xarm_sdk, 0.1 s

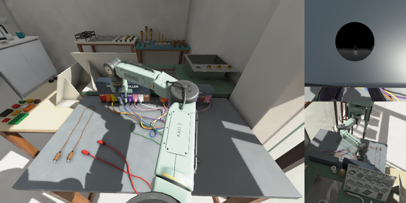R 819 198 54, 19 0 -98, 1 -100 0, 13. Base. Camera 240 2 516, 78 2 -63, 2 -100 0
arm.set_servo_cartesian([819.0, 198.4, 54.4, 179.8, -10.7, 0.6])
arm.set_gripper_position(96)
base.move(0.0, 0.0, 0.0)

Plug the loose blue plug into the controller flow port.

arm.set_servo_cartesian([825.9, 198.5, 54.4, 179.9, -11.8, 0.4])
arm.set_gripper_position(0)
base.move(0.3, 0.0, 0.0)
